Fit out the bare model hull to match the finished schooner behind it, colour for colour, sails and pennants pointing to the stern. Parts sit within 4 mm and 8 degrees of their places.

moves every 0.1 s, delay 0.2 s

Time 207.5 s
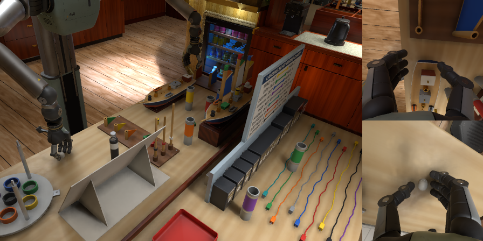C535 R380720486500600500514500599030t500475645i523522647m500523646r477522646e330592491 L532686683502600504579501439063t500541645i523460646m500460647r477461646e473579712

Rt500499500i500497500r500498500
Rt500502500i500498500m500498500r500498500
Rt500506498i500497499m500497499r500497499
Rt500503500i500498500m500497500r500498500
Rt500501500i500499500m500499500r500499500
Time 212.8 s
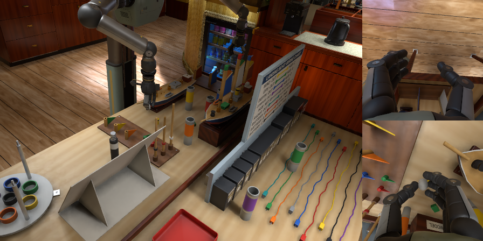C535 R471694559501600500514500599018t500483645i523510645m500518647r477511645e408582551 L615686744502600504579501439063t500541645i523460646m500460647r477461646e557579774

Rt500504499
Rm500493498
Rr500499500
Rm500494498
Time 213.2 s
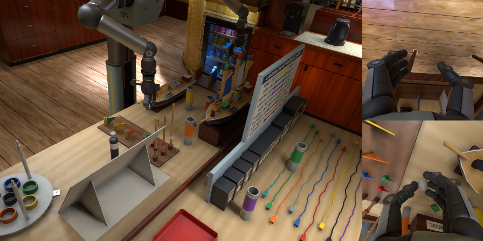C535 R471694560500600500514500599018t500482645i523510645m500518647r477512646e409582551 L616686744502600504579501439063t500541645i523460646m500460647r477461646e557579773

Rt500503499
R502499506500498500500m500495499r500501500
R509497519500493500500t500502499i500501501
R516495532500488501500m500496499
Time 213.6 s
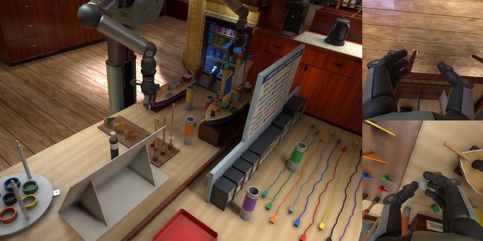C535 R471694560501600500514500599018t500482645i523510645m500518647r477511646e409582551 L615686744502600504579501439063t500541645i523460646m500460647r477461646e557579773

R521494541500485501500
R523494547500484501500
R523494548500483501500t500503499m500495498e549498504
R524494548501482501500
